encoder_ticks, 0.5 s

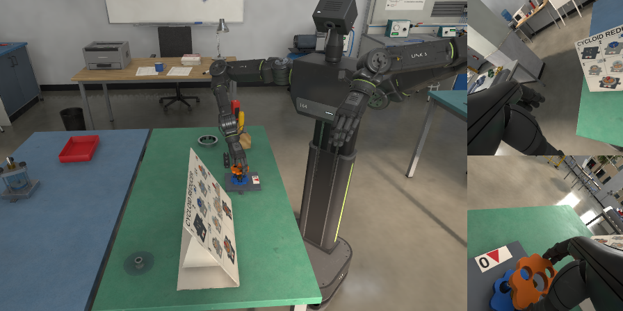R joints 67 77 -107 125 74 -26 -21, 346 -219 88, 0 0 -100, 41 91 0, 71, tips 13 0 105, 20 83 106, 5 84 105, -9 36 47, -18 35 43. L joints -14 128 33 119 100 -58 53, 472 246 457, 0 0 -100, -100 0 0, 81, tips 13 10 103, 18 -89 104, 3 -90 105, -11 -90 102, -24 -88 86. Torso joints 800. Base. Camera 1252 539 854, -64 -57 -51, -66 75 0
2813,2930,828,3467,2895,1753,1814,71,13,0,105,20,83,106,5,84,105,-9,36,47,-18,35,43,1884,3508,2422,3404,3185,1388,2651,81,13,10,103,18,-89,104,3,-90,105,-11,-90,102,-24,-88,86,800,0,0,2048

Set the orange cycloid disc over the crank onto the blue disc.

2773,2895,816,3418,2867,1800,1818,56,13,10,106,19,78,106,5,80,106,-9,35,47,-18,34,43,1883,3508,2422,3404,3185,1388,2650,81,13,10,103,18,-89,104,3,-90,105,-11,-90,102,-24,-88,86,800,0,0,2048
